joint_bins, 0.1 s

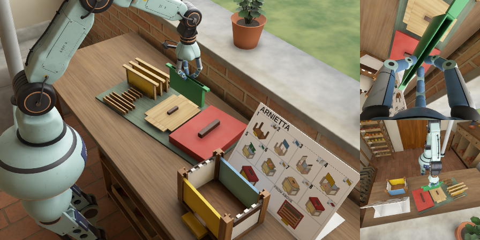R joints -6 29 87 0 59 -15, 545 53 277, 0 0 -100, 93 36 0, 19, tips 0 -16 147, 15 10 147, -15 10 147. Torso joints 315. Base. Camera 81 -1082 1131, 27 70 -66, 93 -36 0

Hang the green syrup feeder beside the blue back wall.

137 127 129 129 128 119 7 128 128 128 128 128 128 128 128 128 128 128 128 128
